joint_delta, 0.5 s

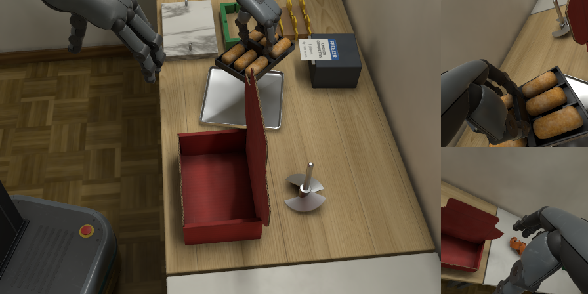R joints 84 66 -39 108 -103 101 -125, 494 -102 1276, 0 0 -100, 100 0 0, 96, tips 17 -13 122, 29 106 123, 6 107 125, -18 107 121. L joints 53 80 -68 103 69 -37 26, 633 313 962, 1 0 -100, -95 33 -1, 24, tips 17 -18 123, 26 -71 125, 6 -45 63, -14 -43 57. Torso joints 701. Base. Camera 760 -611 1774, -14 60 -79, 98 22 -1

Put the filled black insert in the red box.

R499501500500500499500500t500500500 L404552528695206366940485t505473493i498527491m500500500r500500500 B500500500
